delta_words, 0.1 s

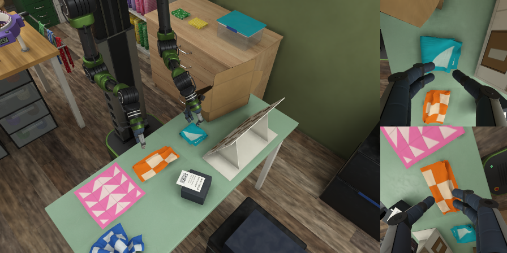R -204 1045 770, 8 98 -16, -40 17 90, 32, tips 0 -25 146, 12 24 147, -12 24 147. L 45 1086 944, 5 100 -6, 70 -8 -71, 32, tips 0 25 145, 12 -24 147, -12 -24 147. Base. Camera 1204, 2 77 64, 100 -2 0

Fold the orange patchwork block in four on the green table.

R right 0 close 1t500500500i500499500m500499500 L left 6 up 2 away 6 tipaway 0 close 1t500500500i500500500m500500500 B500500500
